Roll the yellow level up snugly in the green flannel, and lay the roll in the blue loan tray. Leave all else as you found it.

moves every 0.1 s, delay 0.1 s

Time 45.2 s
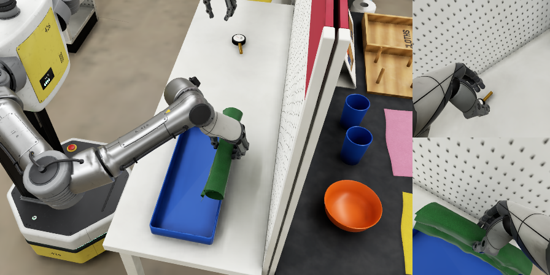C550 R517717415501599513598502479035t514521635i525572636m506573636r488572632e420679366 L514707568504599488404507526040t514477634i524421635m506421635r489421631e420656640

R482531494t504536489
R473526504t504535490i498483495
R468526507t504534490i498484495m500489496
R465528507t504533491
R466527507t504532491
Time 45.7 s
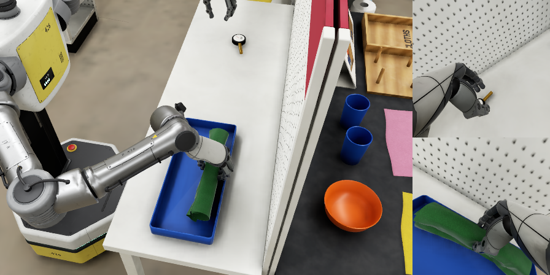C550 R504733415501599512598501479035t514521635i525572636m506573636r488572632e410685359 L514707568504599488404507526040t514477634i524421635m506421635r489421631e420656640

R472522506t504532491
R479516504t504532492i498485496
R488508502t504532492
R495502501t504532492
Rt504531492m500490497
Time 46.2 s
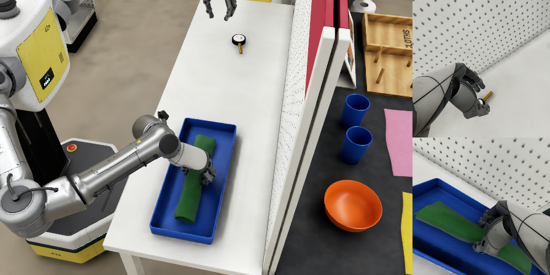C550 R496740417501599513598502479035t514521635i525572636m506573636r488572632e405688356 L514707568504599488404507526040t514477634i524421635m506421635r489421631e420656640

R499501500t503531492
Rt503530492
Rt503528493i499487496m500492497r500497499
R499500501t501515497i499497499m500500499r500504500
Rt500500499i500510500m500511499r500510500
R499500500t499492499i500514499m500514499r500515499
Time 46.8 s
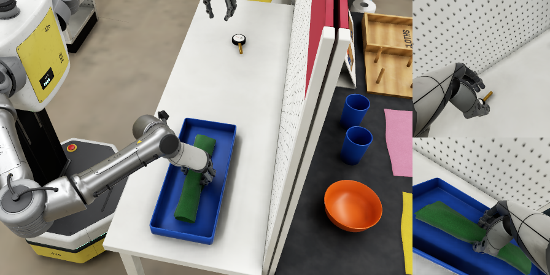C550 R496740417500599513598502479036t514522635i525574636m507574636r488574632e406688356 L514707568504599488404507526040t514477634i524421635m506421635r489421631e420656640

Rt498489499i500514499m500514499
Rt499491500i500508500m500507500
R499497500t500497500i500502500m500502500
R499494500m500499500
R499486500t500501500
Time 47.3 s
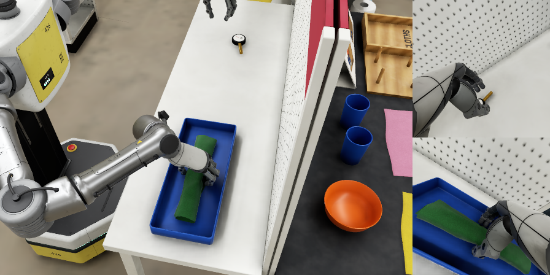C550 R496740417500599513598502479059t512513634i525588635m507589635r488588631e406687356 L515707568504599488404507526040t514477634i524421635m506421635r489421631e420656640

R499472500
R499458500
R497450500
R494447501
R490447502
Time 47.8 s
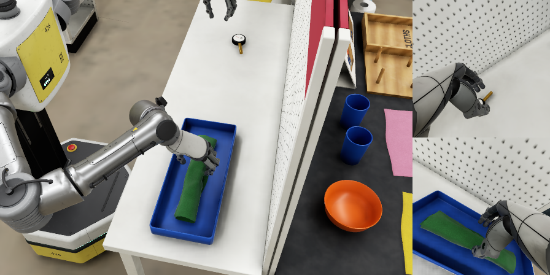C550 R495722417501599513598502479058t513514634i525588635m507588635r488588631e406678356 L514707568504599488404507526040t514477634i524421635m506421635r489421631e420656640

R486446502
R483448503
R485458503
R491477502
hold
